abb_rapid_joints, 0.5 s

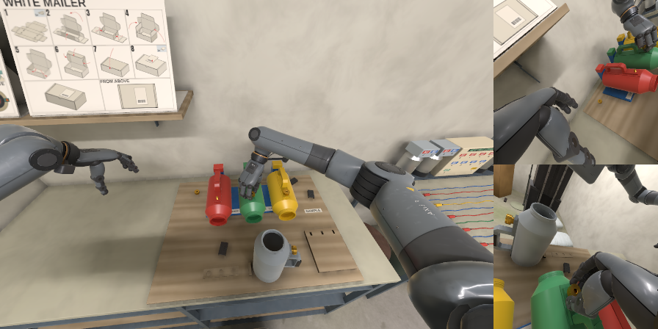R joints 68 37 -63 72 113 -88 -91, 558 -62 194, 0 0 -100, -72 70 0, 18, tips 17 29 123, 25 64 124, 6 63 124, -13 40 66. L joints 5 86 1 118 86 -60 5, 540 366 336, 0 0 -100, -91 42 0, 87, tips 17 5 123, 28 -98 125, 6 -99 125, -17 -99 121. Torso joints 780. Base. Head -5 41. Camera 135 -4 723, 75 -7 -66, -9 -100 0
T_ROB_R: MoveAbsJ [67.6,36.9,-63.5,72.4,113.1,-87.9,-90.8], vmax, fine, tool0;
T_ROB_R: g_MoveTo 17.9;
T_ROB_R: Set_thumb [16.8,28.9,123.2];
T_ROB_R: Set_index [25.0,63.7,124.2];
T_ROB_R: Set_middle [5.6,63.1,124.1];
T_ROB_R: Set_ring [-13.1,40.3,65.9];
T_ROB_L: MoveAbsJ [5.4,86.3,0.5,117.9,85.9,-59.8,5.2], vmax, fine, tool0;
T_ROB_L: g_MoveTo 87.1;
T_ROB_L: Set_thumb [17.0,5.2,123.3];
T_ROB_L: Set_index [28.3,-98.4,125.0];
T_ROB_L: Set_middle [5.6,-98.5,125.0];
T_ROB_L: Set_ring [-17.3,-98.9,121.4];
Set_torso [780.3];
Set_base [0.0,0.0,0.0];
Set_head [-4.9,41.3];

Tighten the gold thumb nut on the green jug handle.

T_ROB_R: MoveAbsJ [61.6,57.1,-69.3,103.4,95.3,-48.0,-27.9], vmax, fine, tool0;
T_ROB_R: g_MoveTo 0.6;
T_ROB_R: Set_thumb [21.6,66.2,106.6];
T_ROB_R: Set_index [23.5,44.4,116.9];
T_ROB_R: Set_middle [5.6,45.0,115.6];
T_ROB_R: Set_ring [-13.2,40.3,60.2];
T_ROB_L: MoveAbsJ [5.4,86.3,0.5,118.0,85.9,-59.8,5.3], vmax, fine, tool0;
T_ROB_L: g_MoveTo 87.3;
T_ROB_L: Set_thumb [17.3,6.1,123.9];
T_ROB_L: Set_index [28.4,-98.9,124.9];
T_ROB_L: Set_middle [5.6,-98.3,125.0];
T_ROB_L: Set_ring [-17.0,-99.2,121.3];
Set_head [-4.8,41.3];
